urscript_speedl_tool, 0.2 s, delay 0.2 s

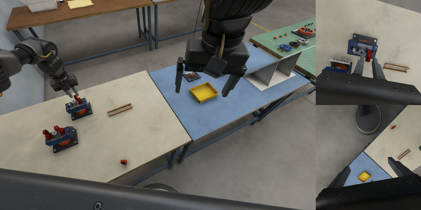R 113 265 245, 0 100 0, -99 0 12, 110. L -477 598 512, 0 100 0, 90 0 43, 23. Camera 758, 0 81 59, 100 0 0

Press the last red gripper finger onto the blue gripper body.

speedl(in_tool([0.000, 0.000, 0.000, 0.00, 0.00, 0.00]), a=5) # right
rq_move(0) # right
speedl(in_tool([-0.186, 0.071, -0.015, 0.00, 0.03, 0.85]), a=5) # left
rq_move(181) # left
